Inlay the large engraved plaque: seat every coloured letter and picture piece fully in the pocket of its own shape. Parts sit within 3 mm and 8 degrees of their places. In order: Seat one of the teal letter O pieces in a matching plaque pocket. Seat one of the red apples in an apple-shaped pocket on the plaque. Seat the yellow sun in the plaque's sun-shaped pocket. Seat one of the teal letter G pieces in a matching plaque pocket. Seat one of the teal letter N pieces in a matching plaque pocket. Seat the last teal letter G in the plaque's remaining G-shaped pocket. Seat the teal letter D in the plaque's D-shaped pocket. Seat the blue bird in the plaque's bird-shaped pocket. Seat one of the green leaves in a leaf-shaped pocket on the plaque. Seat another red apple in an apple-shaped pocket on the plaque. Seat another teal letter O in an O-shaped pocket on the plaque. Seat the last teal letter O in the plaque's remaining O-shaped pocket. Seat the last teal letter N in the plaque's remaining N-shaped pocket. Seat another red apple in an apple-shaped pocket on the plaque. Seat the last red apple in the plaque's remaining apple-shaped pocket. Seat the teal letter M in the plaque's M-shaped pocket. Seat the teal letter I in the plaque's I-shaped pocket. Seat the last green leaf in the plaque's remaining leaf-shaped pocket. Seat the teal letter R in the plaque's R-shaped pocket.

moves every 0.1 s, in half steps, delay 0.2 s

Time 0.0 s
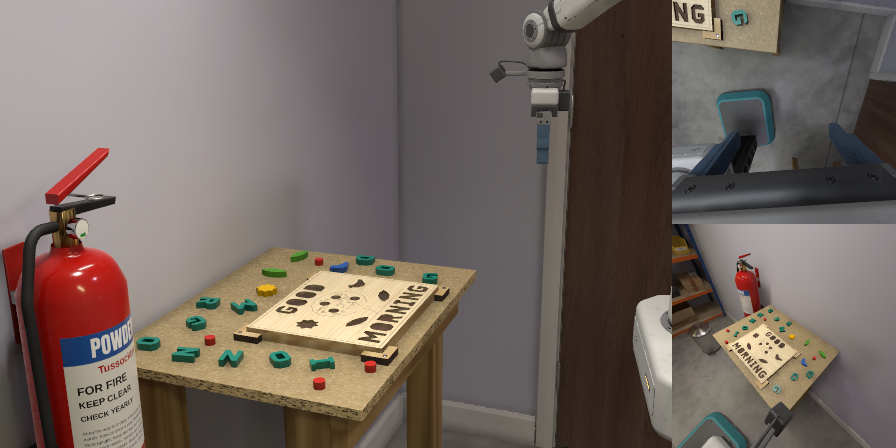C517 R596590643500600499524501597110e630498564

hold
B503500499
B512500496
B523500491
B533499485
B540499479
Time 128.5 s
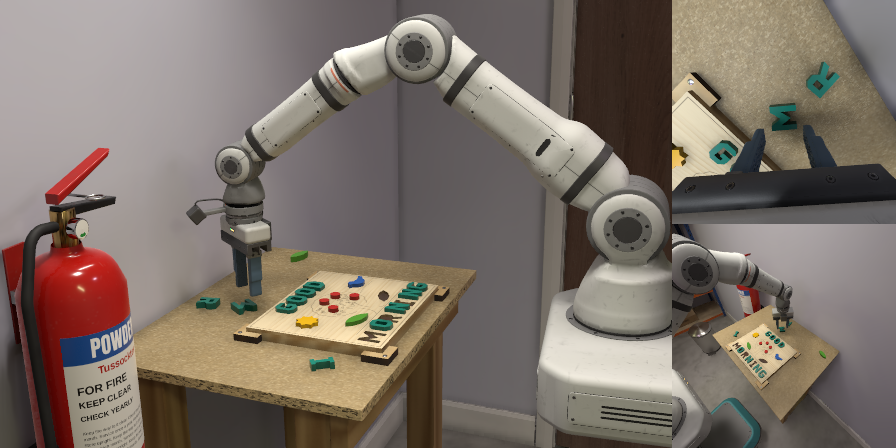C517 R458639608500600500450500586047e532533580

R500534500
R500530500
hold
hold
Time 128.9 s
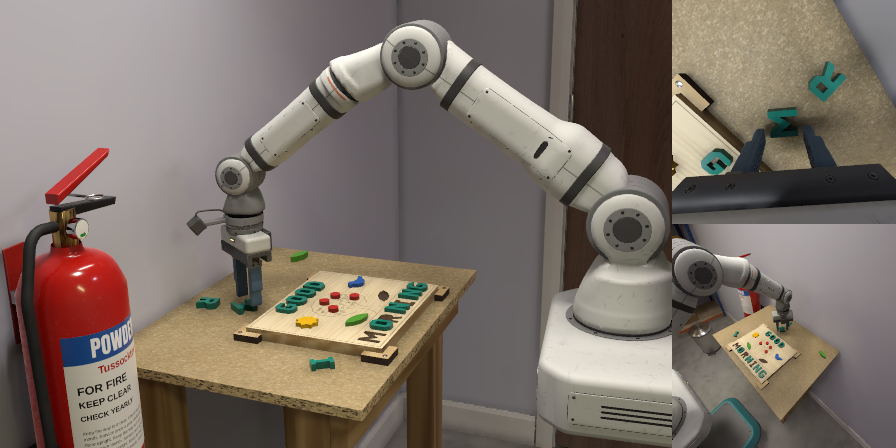C517 R458644608500600500450500586047e530535580

hold
R502500499
R500500500500500500460
R500500500500500500460
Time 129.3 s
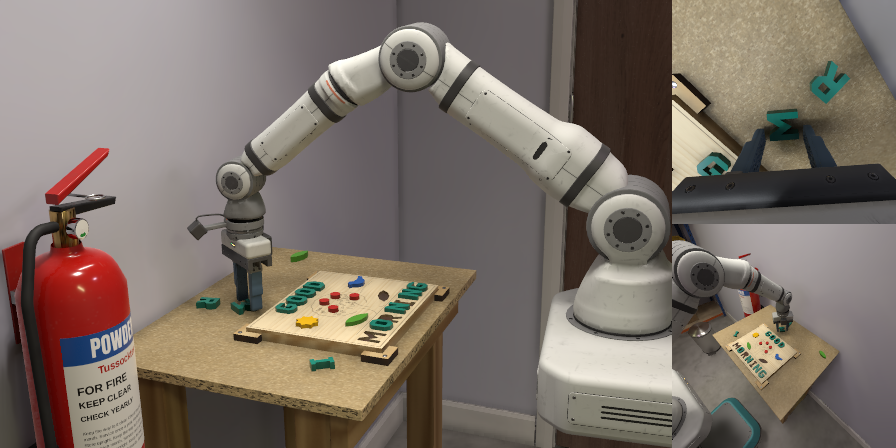C517 R458645608500600500450500586047e530536580

R500500500500500500460
R502500499500500500460
hold
hold
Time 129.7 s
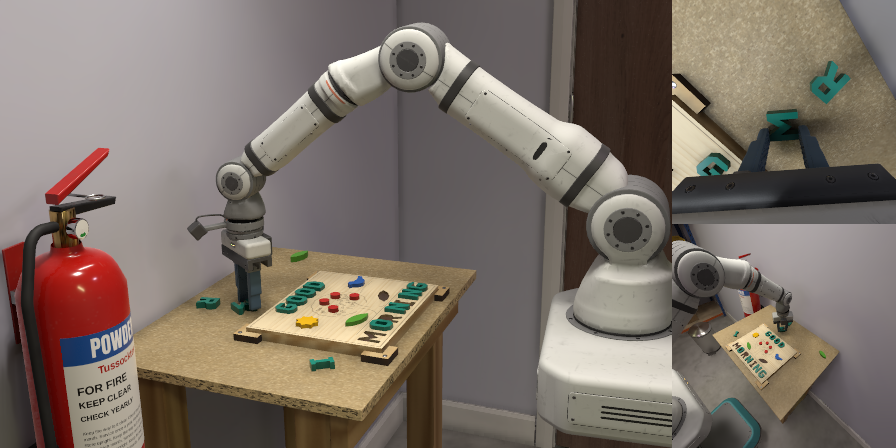C517 R458645608500600500450500586035e530536580

R500494500
R500478500500502500500
R506460493500510500500
R524450479500532500500
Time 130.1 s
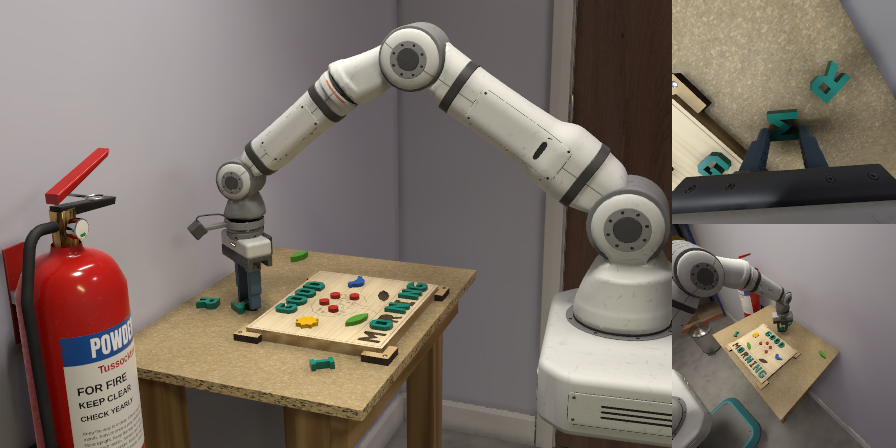C517 R458645608500600500450500586035e530536580

R541452463500554500500
R551466452500570500500
R554484448498576501500
R556496448498578501500
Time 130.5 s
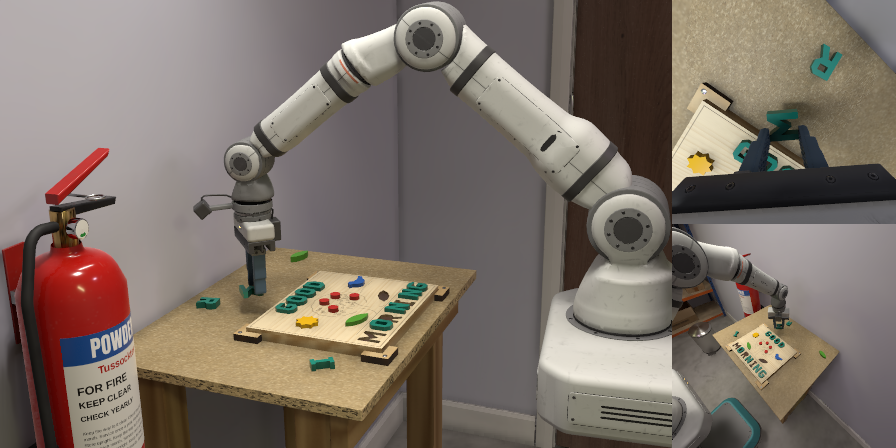C517 R463635602500600500475500597035e535528577

R556498448499580498500
R558498447499580498500
R555498446500580500500
R556498448498580501500
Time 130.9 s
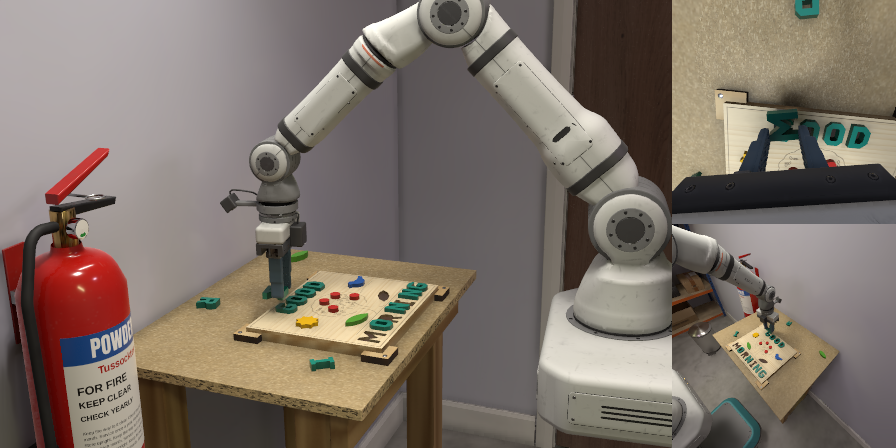C517 R476634590500600500537500593035e545518570

R556498448498578501500
R556500448499578498500
R558500447499580498500
R558498447500580500500
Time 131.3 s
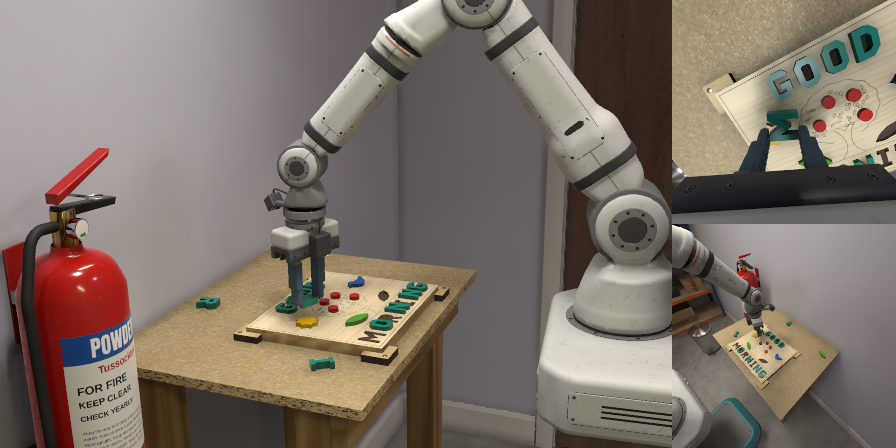C517 R488634579500600500581500558035e552511564

R556498448498580501500
R556500448498578501500
R556502448499578498500
R552506449499574498500
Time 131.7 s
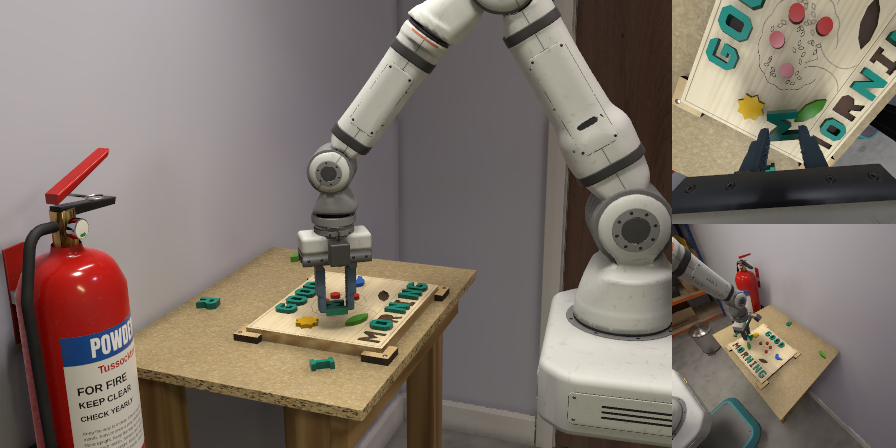C517 R499634568500600500600500505035e560506559

R546512456500566500500
R531522471500544500500
R515524485500524500500
R505516496
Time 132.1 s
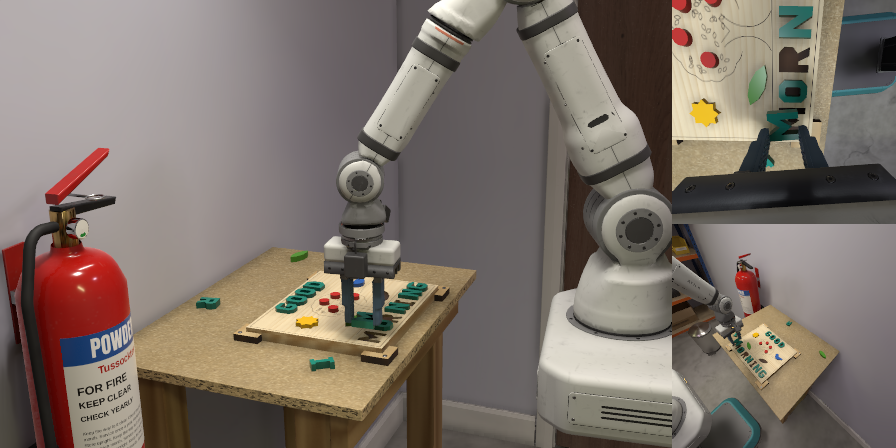C517 R509637559500600500592500461035e564504555

R502506499
hold
hold
hold
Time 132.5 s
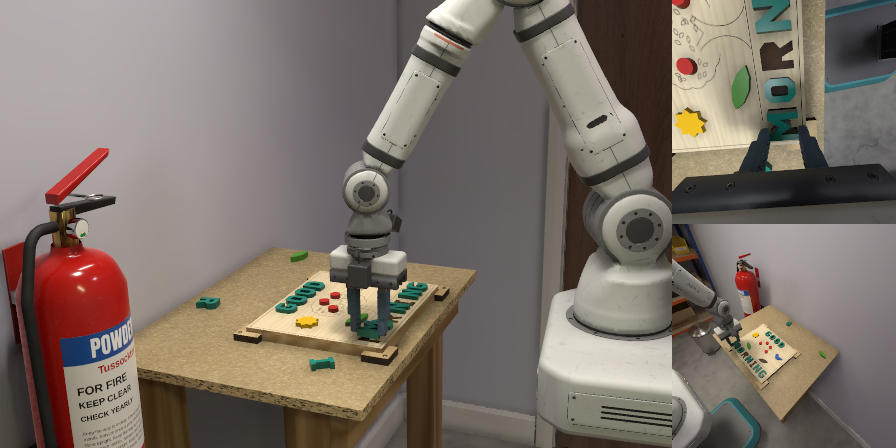C517 R509639559500600500591500458035e562505555

R500502500
R497504499500498500500
R497508499
R500510500
R502512499
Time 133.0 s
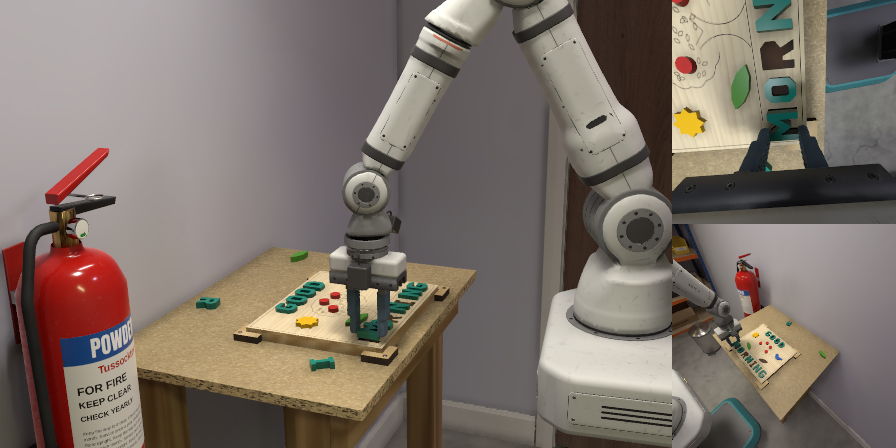C517 R509640559500600500591500458035e561505555

R502510499
hold
R500500500
hold
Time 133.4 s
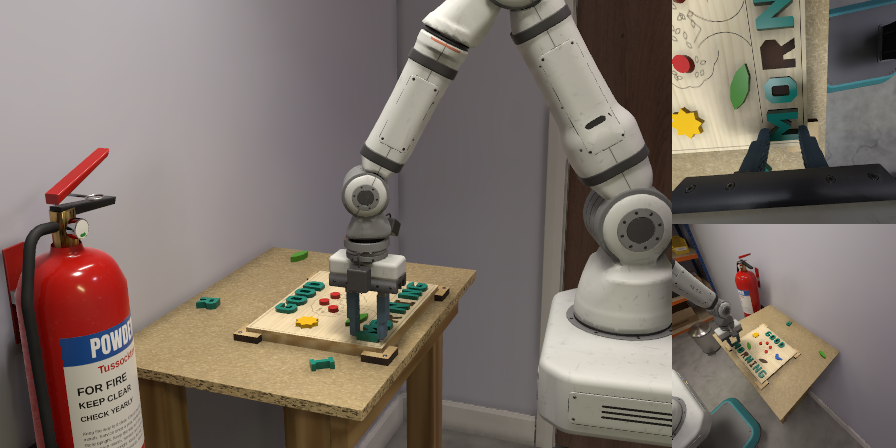C517 R509641559500600500591500458035e560506555

hold
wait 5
R503502501
hold
hold
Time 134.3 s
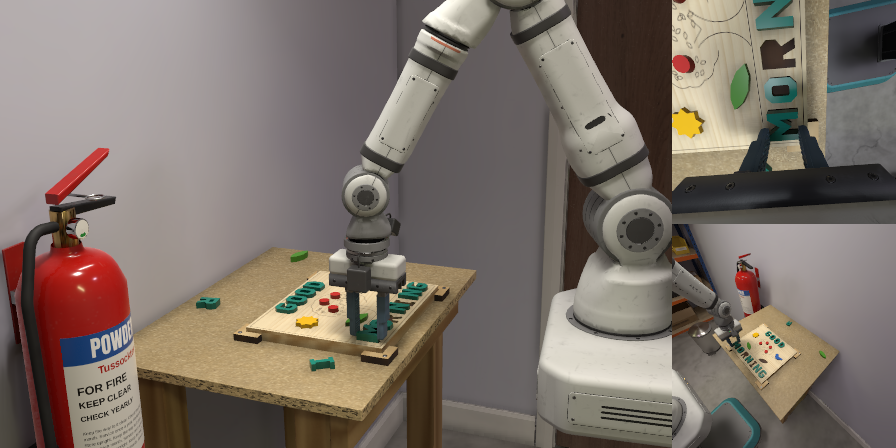C517 R509641559500600500591500458035e561506555

R498502501
R497504499
R497506499
R500506500
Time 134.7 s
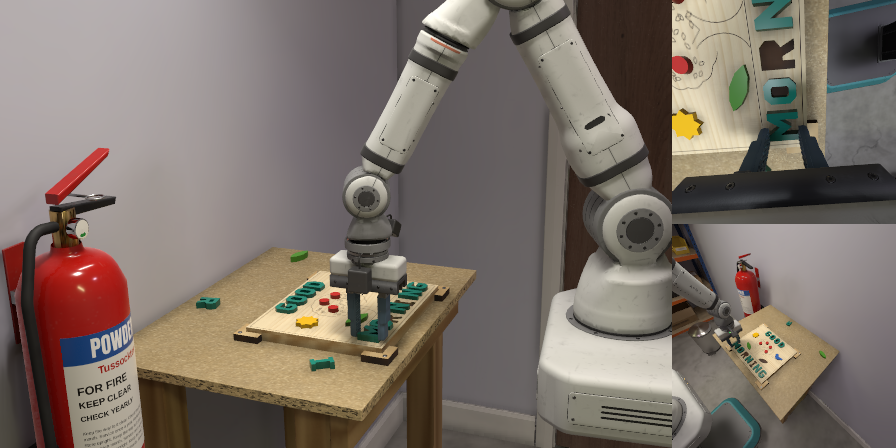C517 R509642559500600500591500458035e560506555

hold
hold
R500502500500500500510
R500502500500500500507
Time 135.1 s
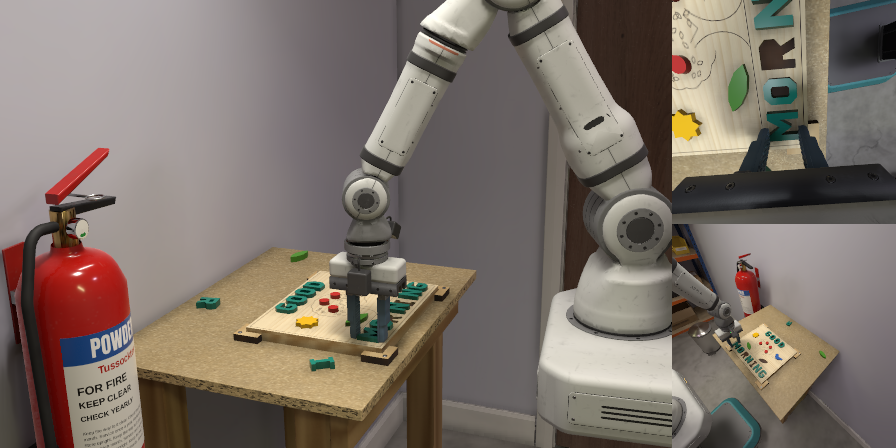C517 R509642559500600500591500458035e560506555

hold
hold
R499490498
R497472499500498500500
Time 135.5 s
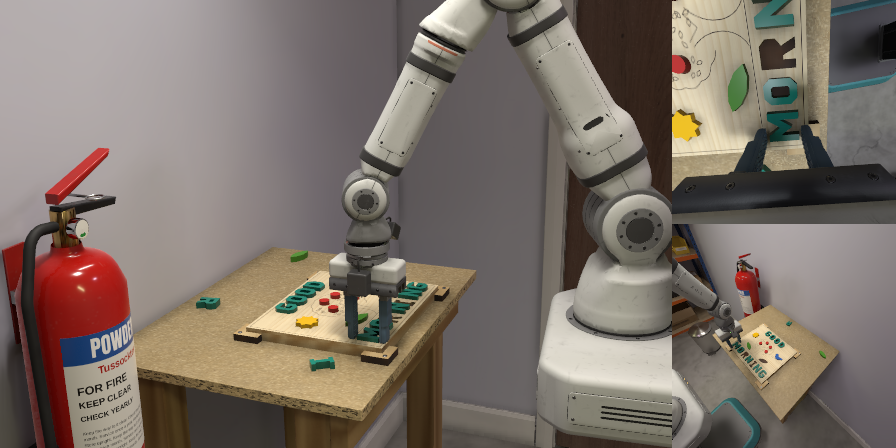C517 R509642559500600500591500458042e559506555

R481460486500482500500
R455462467500454500500
R430478449500434500500
R422496445500428500500
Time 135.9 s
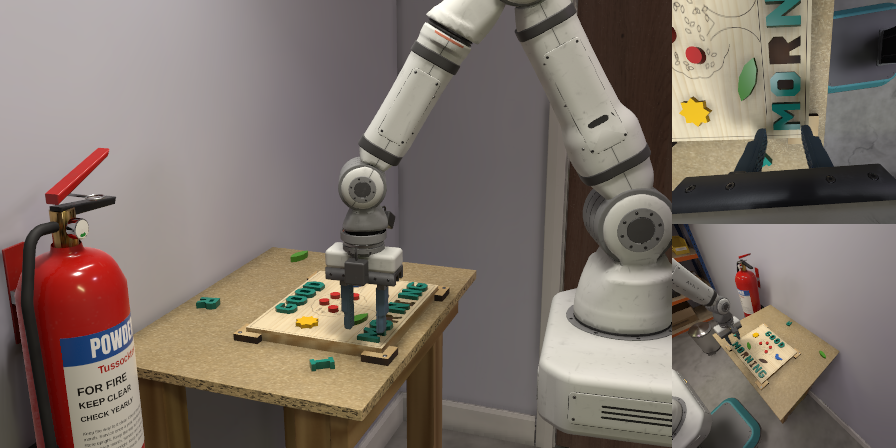C517 R505636556500600500596500472042e562505554

R436512453500438500500
R459524470500458500500
R480524485498478501500
R491514495
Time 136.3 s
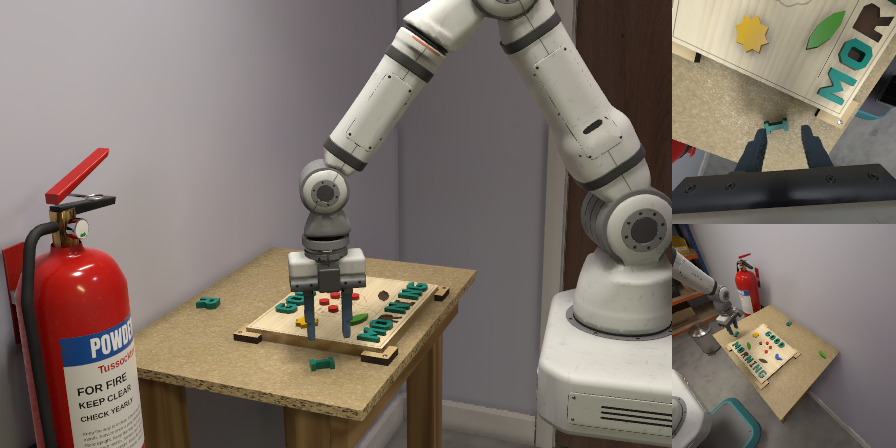C517 R492636547500600500599500512042e555509550

hold
hold
R500512500500500500505
R500524500
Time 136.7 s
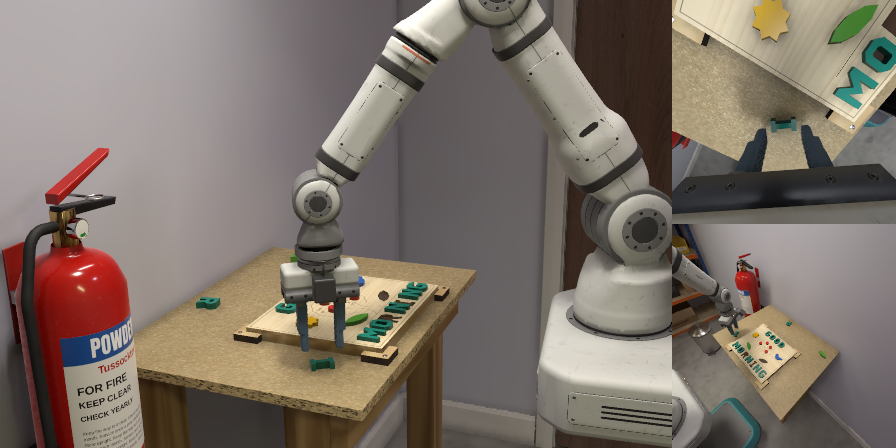C517 R491639546500600499598500518042e552511549

R500532500
R500530500
R502518499
hold
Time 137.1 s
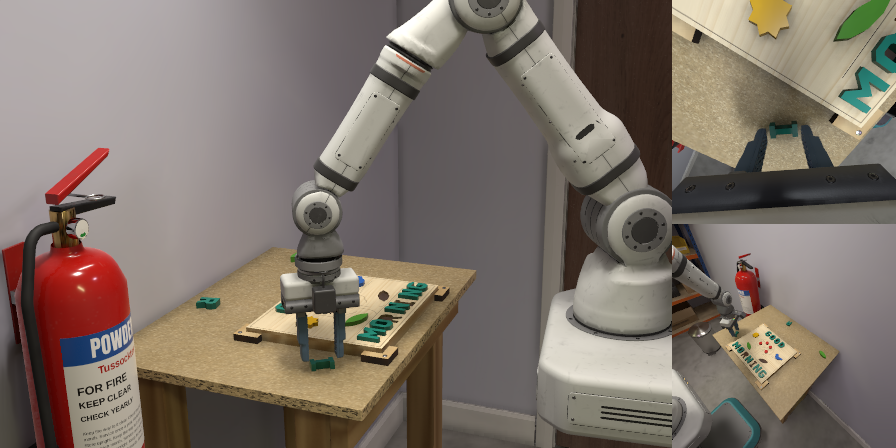C517 R490644546500600499598500518042e549513549

R500500500
hold
hold
hold
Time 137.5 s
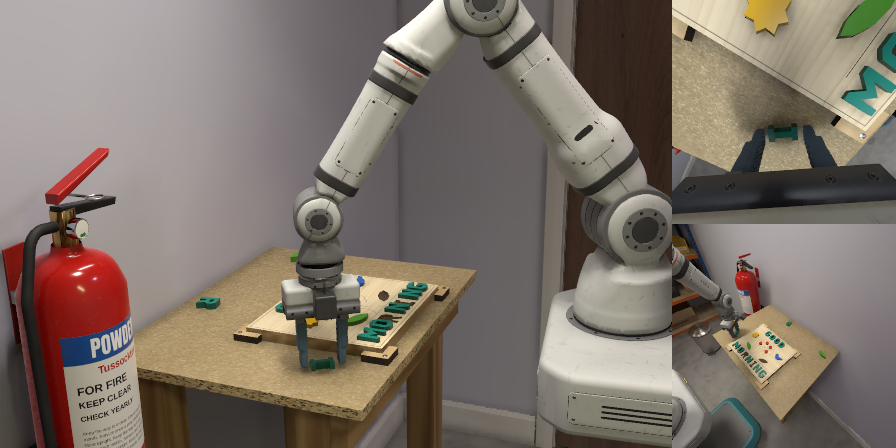C517 R491646546500600499598500518047e547514549

hold
R500498500500500500460
R500500500500500500460
R500500500500500500460
R500500500500500500464
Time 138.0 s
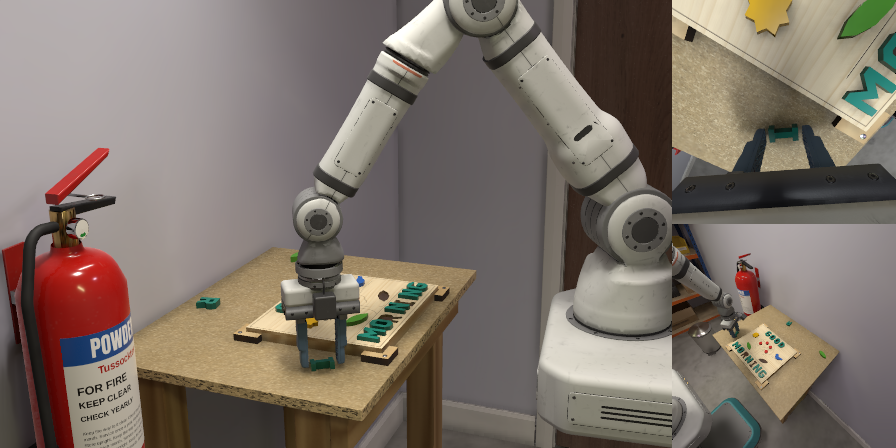C517 R490645546500600499598500518036e547514549

hold
hold
R502492499
R500478500
R509460511500504500500
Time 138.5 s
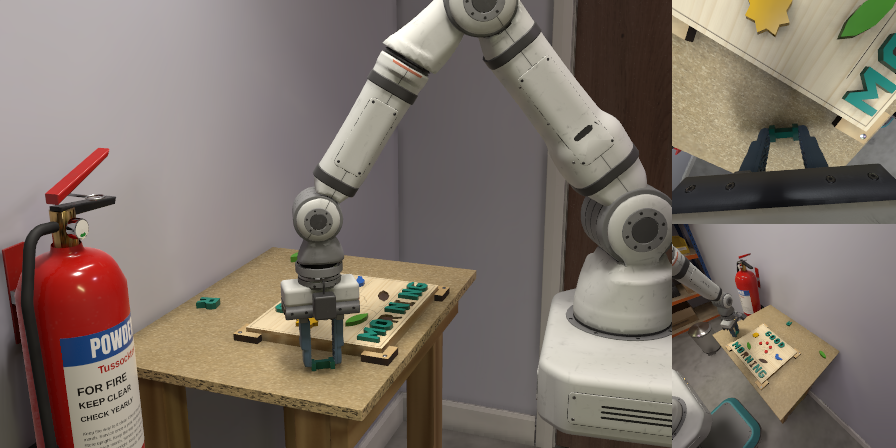C517 R490645546500600499598500518035e547514549

R522446532500512500500
R539450555500520500500
R551468574500526500500
R560488583502528499500
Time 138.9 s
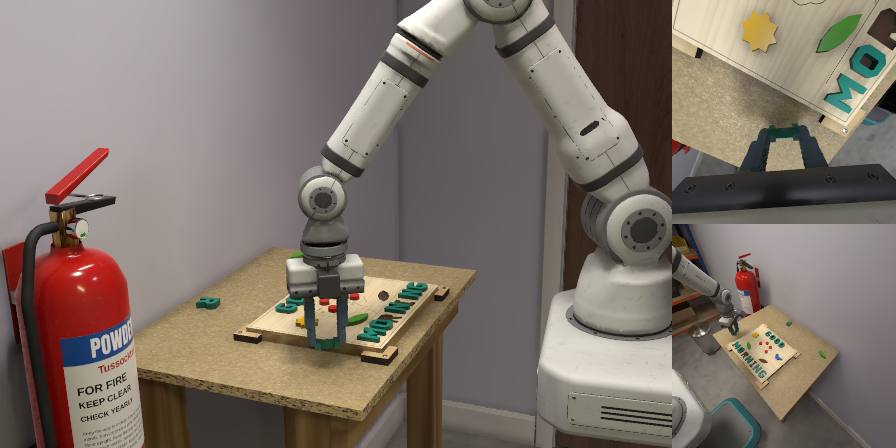C517 R495636551500600499599500511035e556508552

R561498587501530497500
R561500587501530497500
R561500587500532500500
R562498589502532499500
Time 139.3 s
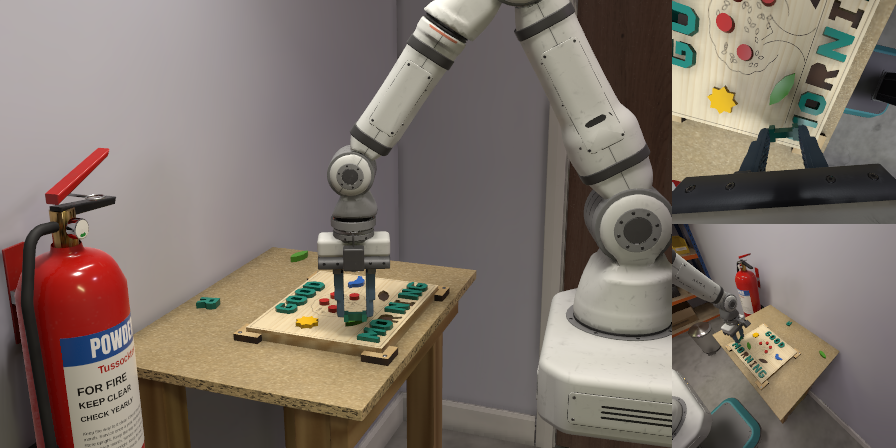C517 R507634569500600499599499490035e564504559

R564500588502530499500
R561504585502530499500
R556510580502528499500
R545516563502522499500
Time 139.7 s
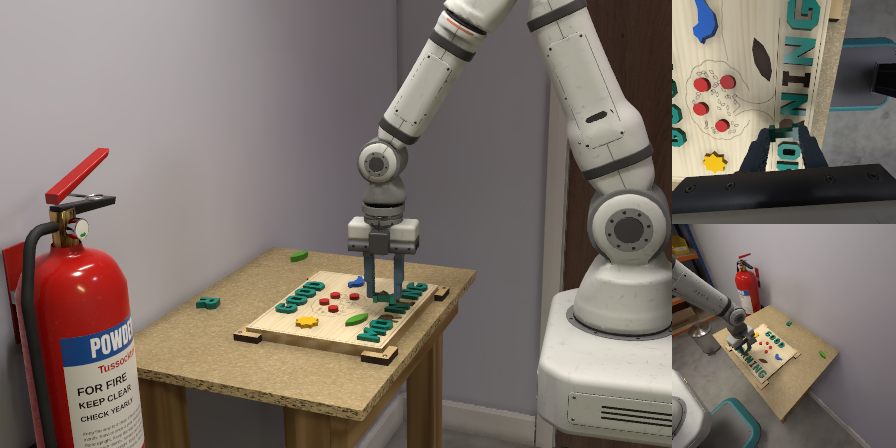C517 R519634584500600499596500471035e570502565

R527526536502512499500
R509524516
R502514504
R500502500500500500500
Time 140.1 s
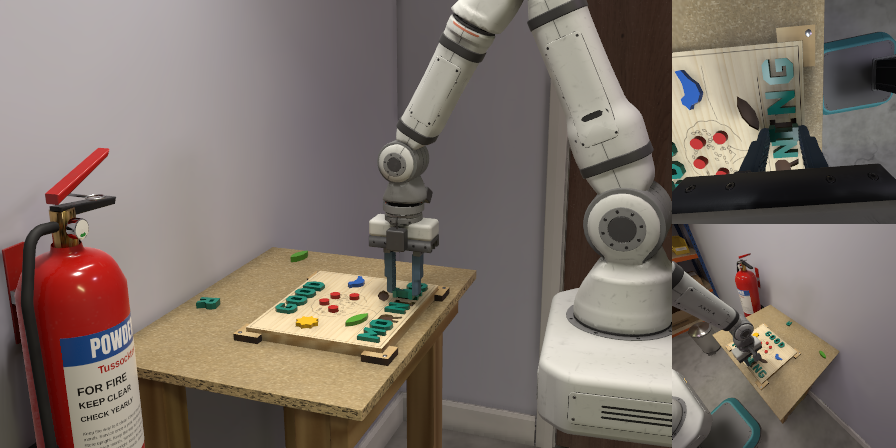C517 R526638595500600500591500458035e572502570

hold
hold
hold
R500502500
R500506500
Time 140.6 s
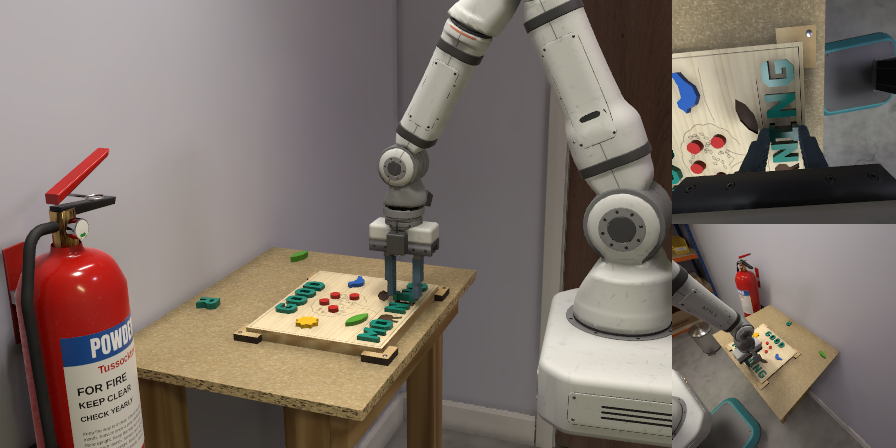C517 R526639595500600500591500458035e571503571

R500510500
R500512500
R500512500
R500508500
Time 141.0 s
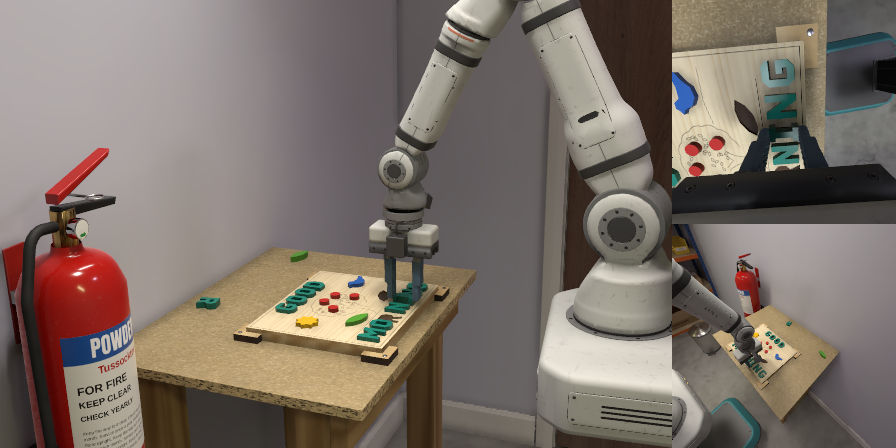C517 R526641595500600500591500458035e569504572

R500504500
hold
hold
R500500500
hold
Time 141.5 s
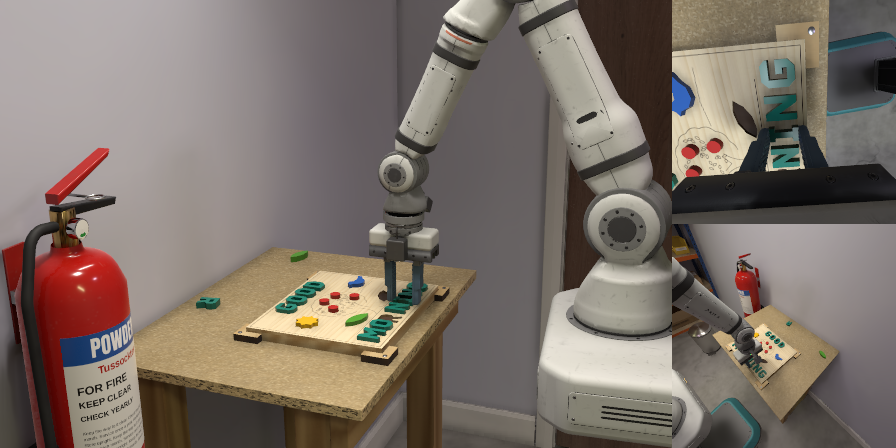C517 R526642595500600500591500458035e568504573

hold
hold
R500500500500500500510
R500500500500500500506
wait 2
R500498500
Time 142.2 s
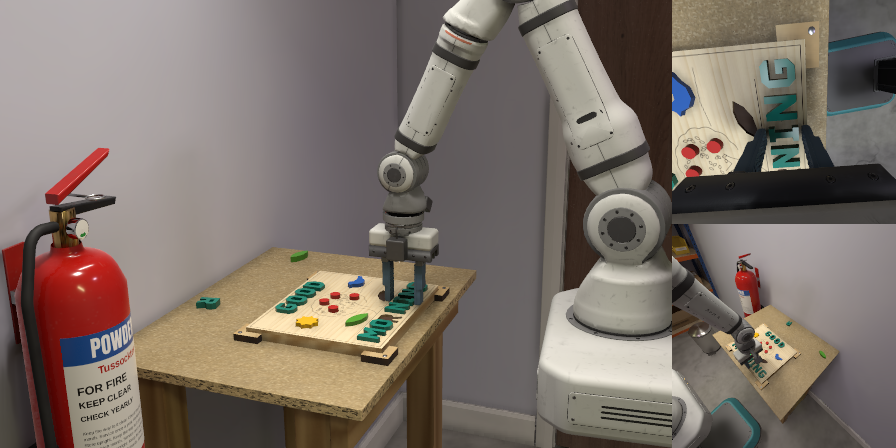C517 R526642595500600500591500458044e568504573

R500486500
R498470505
R482460529500502500500
R464460559500504500500
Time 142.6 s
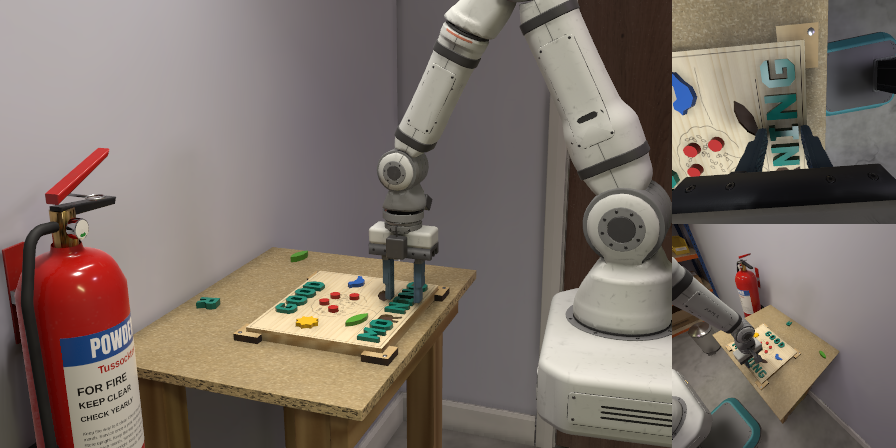C517 R526640595500600500591500458041e569504572

R451474582
R446490591500504500500
R443500594
R441502595500504500500
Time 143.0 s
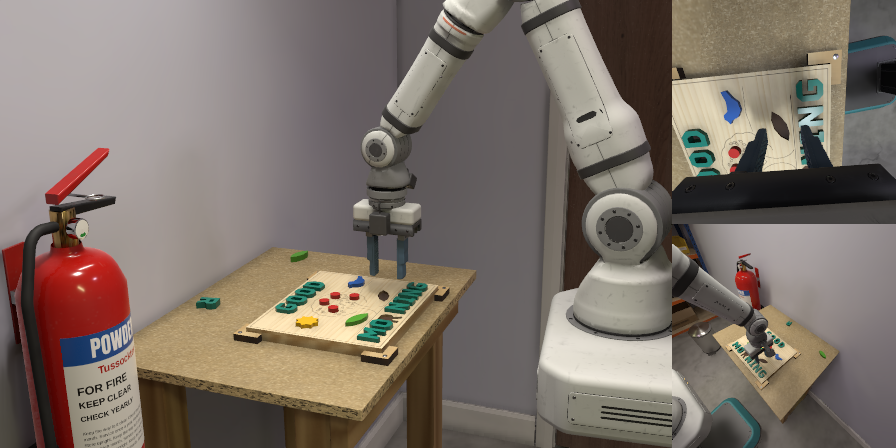C517 R517633610500600499590500456041e568505577

R442502597500504500500
R442500597502504499500
R442500597503504501500
R441502595503504501500
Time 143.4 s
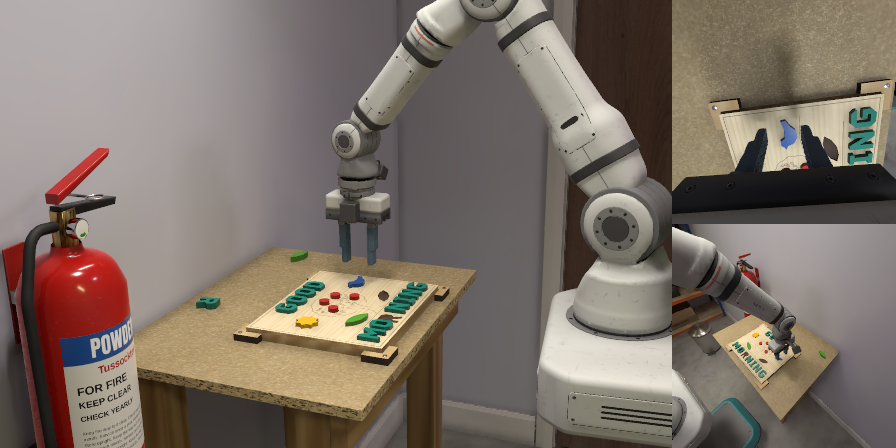C517 R505633630501600499588499453041e559514588

R443502594500504500500
R441500595500504500500
R441500595501504502500
R443502594503504501500
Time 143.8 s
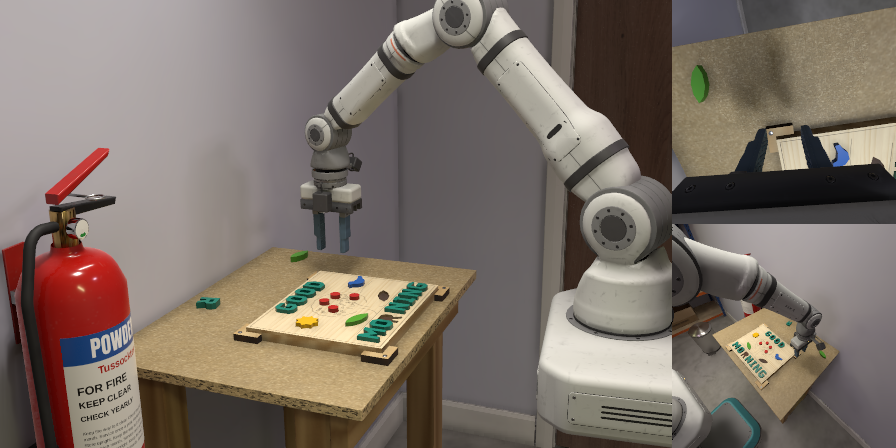C517 R493633650501600499587499451041e551525600

R446506591
R448512586500504500500
R463520562
R478526536
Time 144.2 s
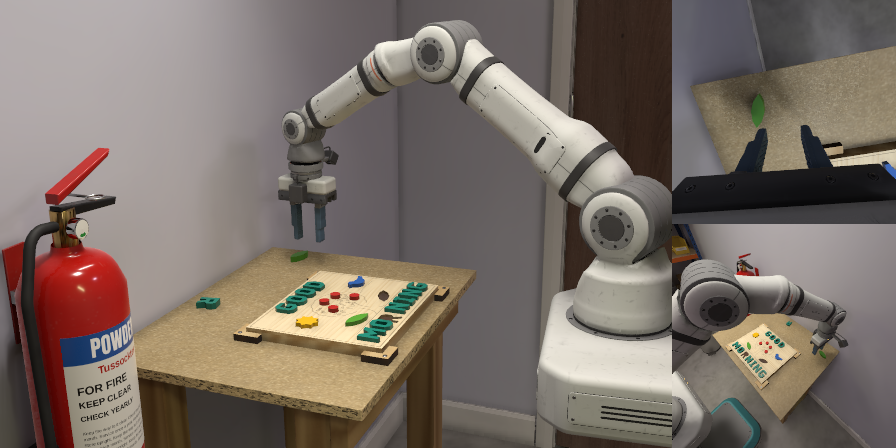C517 R482634669501600499586499449041e544542611

R492518512
R497508503503500501500
hold
R500498500
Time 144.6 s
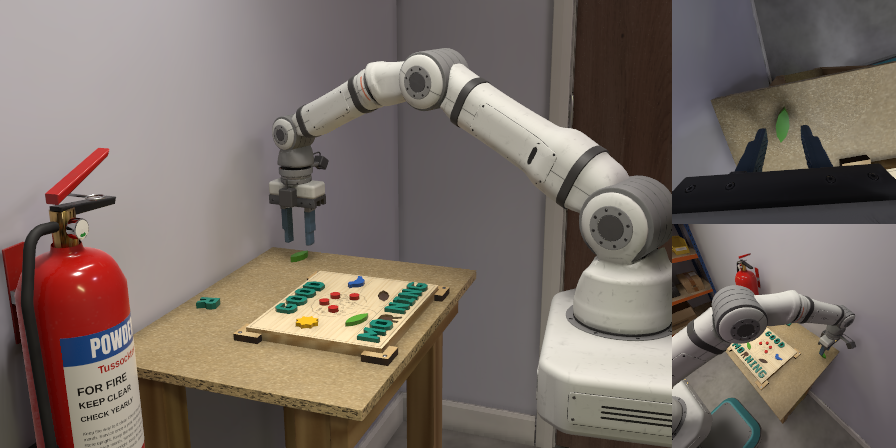C517 R479638674501600499585499448041e541549614

hold
hold
R499512498500500500490
R499524498
R499534498
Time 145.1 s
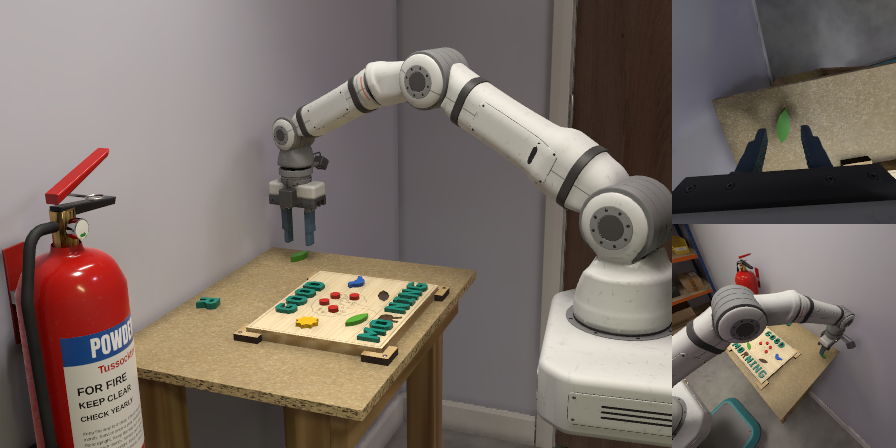C517 R479638674500600500585499448041e541549614

R500530500
R502520499
hold
R500500500
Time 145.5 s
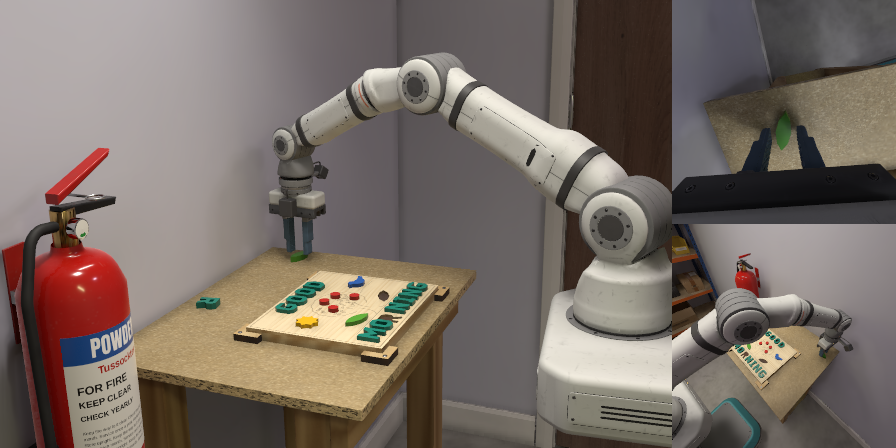C517 R478644674501600500585499448031e540552614

hold
R500498500500500500469
hold
hold
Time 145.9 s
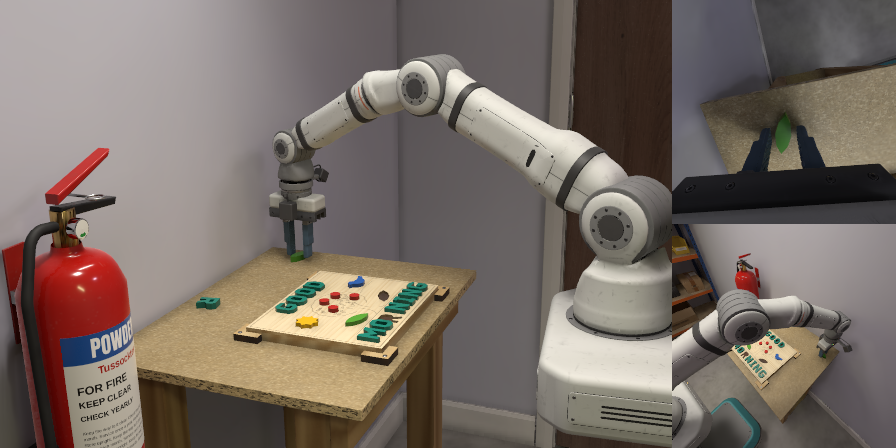C517 R478645674501600500585499448031e540552614

R500500500
hold
hold
R500498500
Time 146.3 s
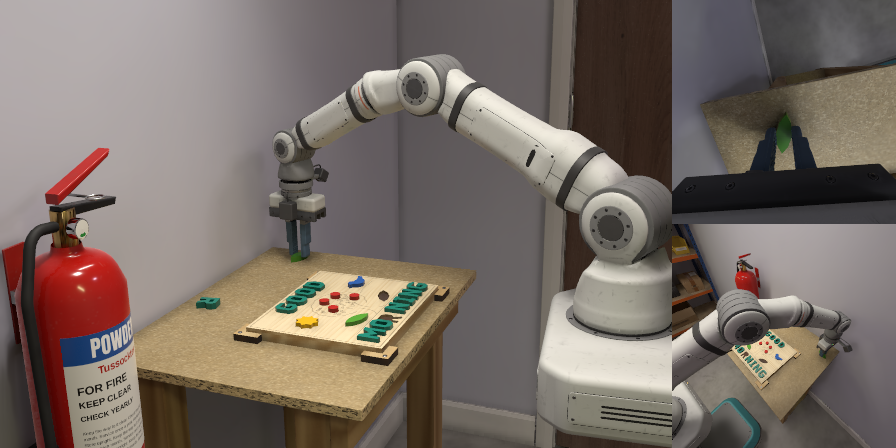C517 R478645674500600500585499448018e540552614

R502482499
R504464494
R516450471500492500500
R531448445500484500500
R547460421500478500500
